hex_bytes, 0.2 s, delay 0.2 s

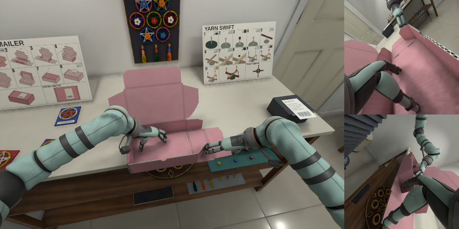R 176 510 308, -13 96 25, -99 -14 -1, 81, tips 13 -11 103, 18 88 104, 4 89 105. L -73 525 349, 2 100 1, -90 2 -43, 81, tips 13 10 103, 18 -89 104, 4 -89 105. Base. Head 0 35. Camera 1319, 0 72 70, 100 0 0

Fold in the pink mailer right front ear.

7C693D8048E09697E6005800800800800800800800800800800800800800800800000800800800800800800800800800800800800800800
